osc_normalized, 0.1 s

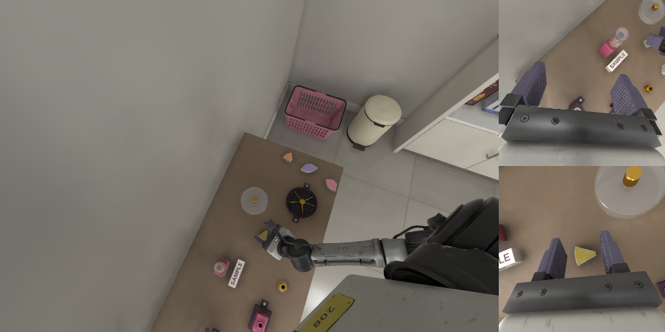R 238 -130 47, 72 19 -67, 27 -96 0, 50. L 148 207 217, 68 -30 -67, -40 -91 0, 94. Base. Head -39 69. Camera 204 -35 933, 28 -23 -93, -63 -78 0

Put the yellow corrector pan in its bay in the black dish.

[-0.002, -0.001, -0.027, -0.005, -0.005, 0.006, 0.04, 0.000, 0.000, 0.000, 0.000, 0.000, 0.000, -1.00, 0.000, 0.000, 0.000, 0.000, 0.000]
